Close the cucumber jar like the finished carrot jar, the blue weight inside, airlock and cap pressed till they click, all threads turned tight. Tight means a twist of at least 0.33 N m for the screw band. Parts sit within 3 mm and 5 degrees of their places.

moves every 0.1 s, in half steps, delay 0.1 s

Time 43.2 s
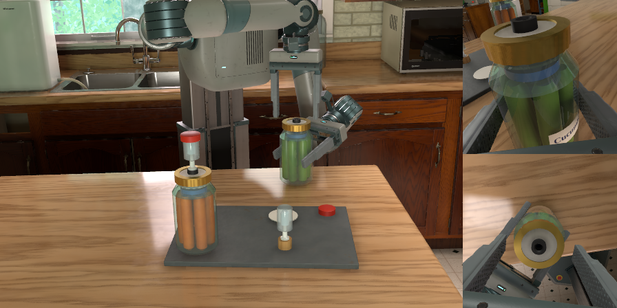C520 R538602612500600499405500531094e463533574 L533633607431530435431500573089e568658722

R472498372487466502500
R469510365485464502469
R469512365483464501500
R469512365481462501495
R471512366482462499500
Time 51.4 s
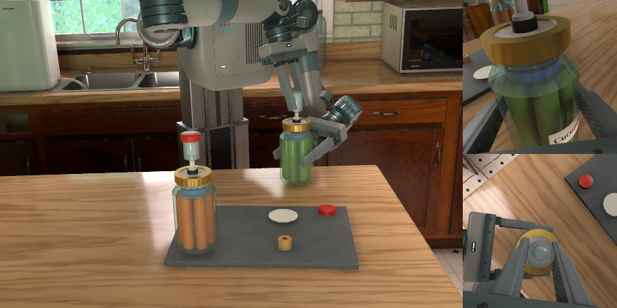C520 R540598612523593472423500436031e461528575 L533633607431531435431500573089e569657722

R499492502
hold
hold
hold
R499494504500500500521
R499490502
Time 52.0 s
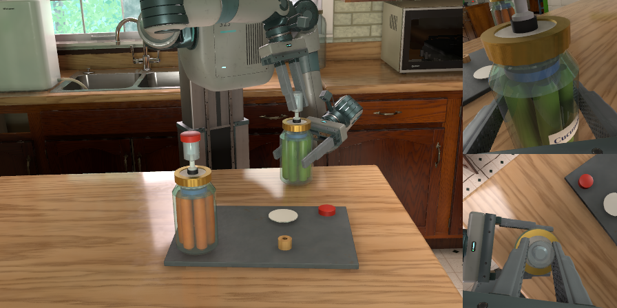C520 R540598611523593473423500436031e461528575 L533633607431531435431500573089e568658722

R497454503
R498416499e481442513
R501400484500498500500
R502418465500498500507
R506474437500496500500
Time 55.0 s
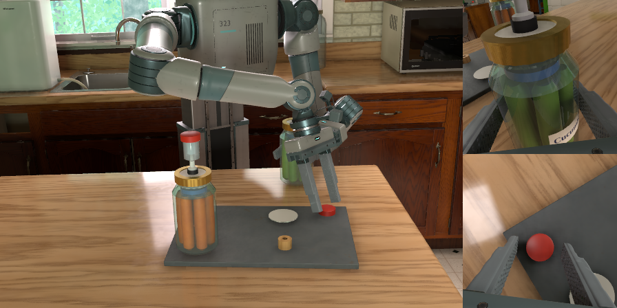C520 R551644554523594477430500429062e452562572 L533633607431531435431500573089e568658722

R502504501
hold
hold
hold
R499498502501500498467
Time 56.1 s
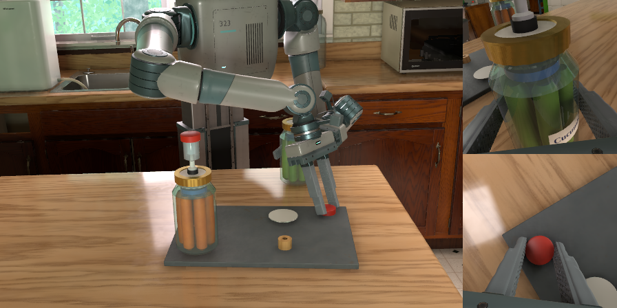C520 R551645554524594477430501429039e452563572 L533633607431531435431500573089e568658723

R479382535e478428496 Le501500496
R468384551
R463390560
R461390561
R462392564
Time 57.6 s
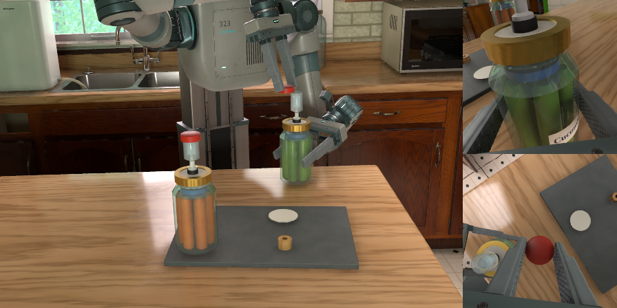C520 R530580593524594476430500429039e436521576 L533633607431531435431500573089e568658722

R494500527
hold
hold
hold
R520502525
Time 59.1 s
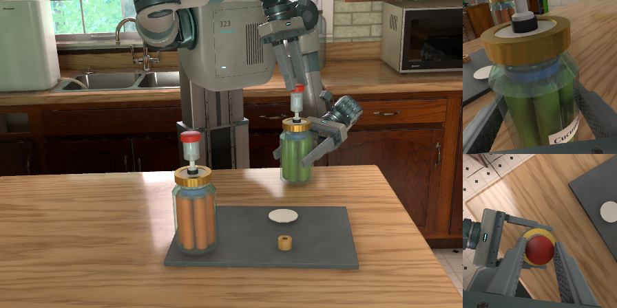C520 R540586612524594477430500429039e457519577 L533633607431531435431500573089e568658722

R499526504e502514494
R499528504
R499528504
R499528504
hold
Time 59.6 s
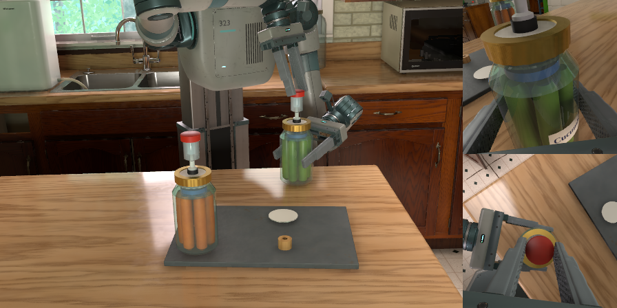C520 R540589612525594475429500429039e457520577 L533633607431531435431500573089e568657722

R499526504
hold
hold
R499508504
R499494504
R499492504
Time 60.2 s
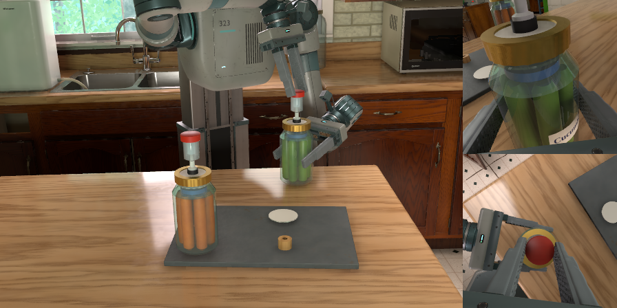C520 R540589612524594476429500429039e457521576 L533633607431531435431500573089e569657722

hold
hold
hold
R499494504500500500521 L497498503500500500539
R499490504
R497458503
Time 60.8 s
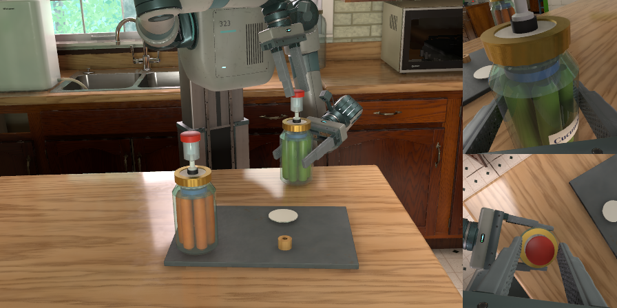C520 R540589612524594477430500429060e457521577 L533632607431531435431500573107e568658722

R495424496500500500506 L505498506
R480410471 L521488521
R460422444500500500507e417474504 L542474540
R442444422 L555464554
R433460411500500500507 L558460557
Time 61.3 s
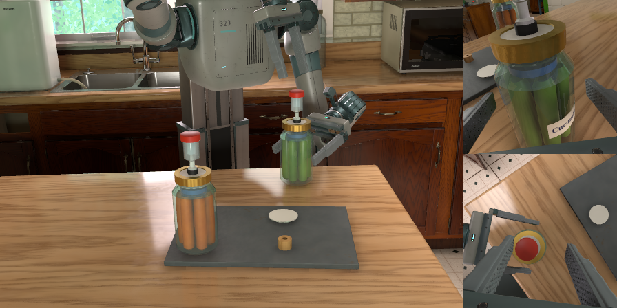C520 R536574606524594477430500429073e450514578 L538630612431531434431500572128e571657724

R430468406 L557460559
R435472410 L559460560
R456480439 L561462560e552486535
L558464557
R495496494 L540474539
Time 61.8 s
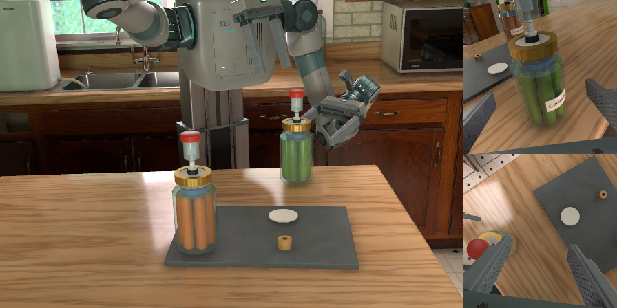C520 R523568588524594478430501429080e428518578 L551622624431531435431500572128e584655732

hold
L504496507
hold
hold
hold
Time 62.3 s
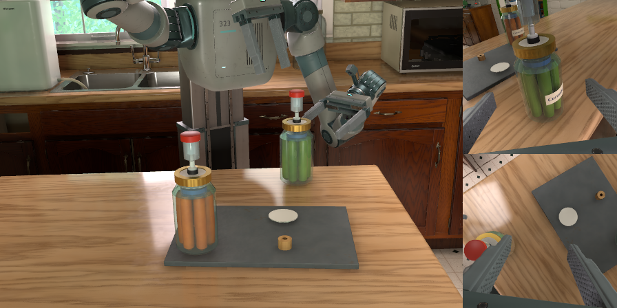C520 R523568588524594477430500429080e427518578 L555619628431531435431500573128e588653736

R499498504
hold
hold
hold
hold
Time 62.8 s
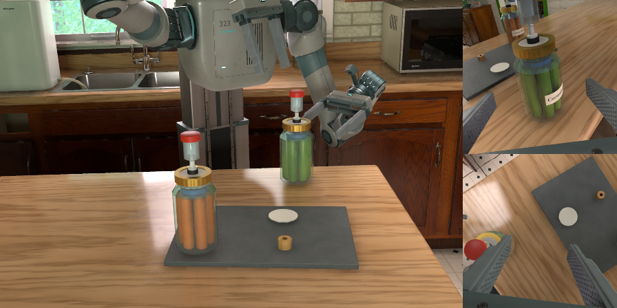C520 R523568588524594477430500429080e427518578 L555619628431531435431500573128e588653736

hold
hold
hold
hold
hold
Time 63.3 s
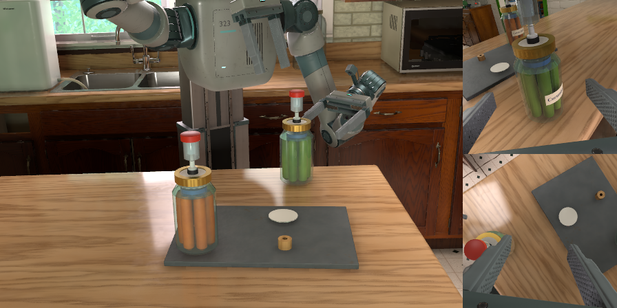C520 R523568588524594477430500429080e427518578 L555619628431531435431500573128e588653736

done
